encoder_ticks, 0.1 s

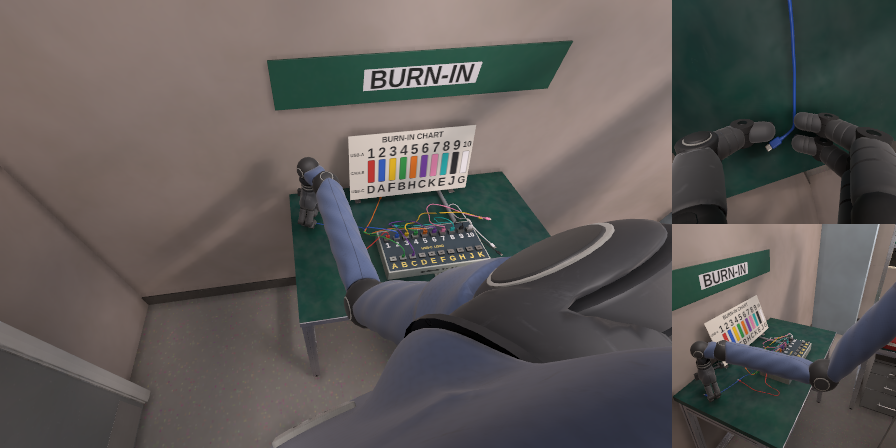R joints 25 5 19 71 -26 -97 -120, 837 -434 9, 0 1 -100, -59 81 1, 20, tips 0 -22 158, 15 21 160, -15 21 160. Torso joints 941. Base. Head -35 50. Camera 120 -50 952, 52 -36 -77, -57 -82 0
2333,2110,2264,2856,1752,944,686,20,0,-22,158,15,21,160,-15,21,160,941,0,0,2048,1651,2618

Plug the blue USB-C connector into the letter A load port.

2339,2107,2271,2866,1748,928,684,20,0,-22,158,15,21,160,-15,21,160,941,0,0,2048,1652,2617
